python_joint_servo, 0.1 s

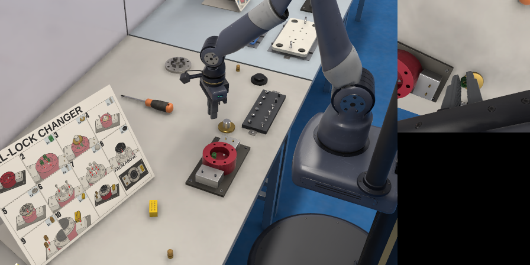R joints -10 33 101 -1 46 -33, 449 69 86, 0 -1 -100, 69 -72 1, 12. Torso joints 535. Base. Camera 5 1190 1069, 30 -69 -66, -91 -40 0
arm.servo_j([-0.178, 0.571, 1.759, -0.010, 0.810, -0.576])
arm.gripper.move(0.012)
torso.move(0.535)
base.move(0.000, 0.000, 0.000)

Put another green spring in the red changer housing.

arm.servo_j([-0.304, 0.528, 1.822, 0.001, 0.793, -0.562])
arm.gripper.move(0.010)
